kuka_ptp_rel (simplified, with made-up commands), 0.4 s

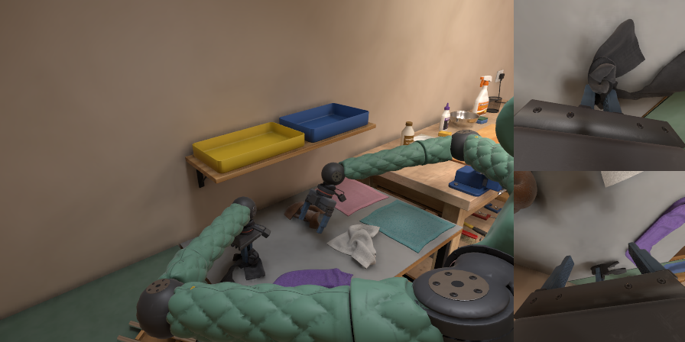R joints 81 46 -93 109 93 -55 -26, 740 -72 104, 5 50 -87, -100 9 0, 100. L joints 75 40 -88 96 77 -85 71, 808 184 31, -1 2 -100, -25 97 2, 14. Torso joints 649. Camera -49 678 856, 75 -50 -43, -57 -82 -6

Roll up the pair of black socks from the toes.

R: PTP_REL {A1 0.02, A2 -0.04, A3 -0.01, A4 0.01, A5 -0.03, A6 -0.02, A7 0.06}
L: PTP_REL {A1 -0.01, A2 -0.64, A3 0.08, A4 -0.47, A5 -0.03, A6 -0.08, A7 0.15}
L: GRIP(6.6)
